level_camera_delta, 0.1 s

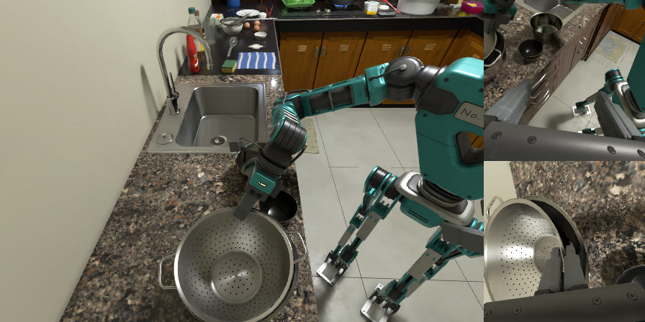R -16 499 324, -49 80 -34, 14 45 88, 8. L 359 359 210, -36 63 69, 90 4 43, 94. Camera 639, -2 71 70, 100 3 0

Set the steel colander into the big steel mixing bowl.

R500507500499500500492 L500500500
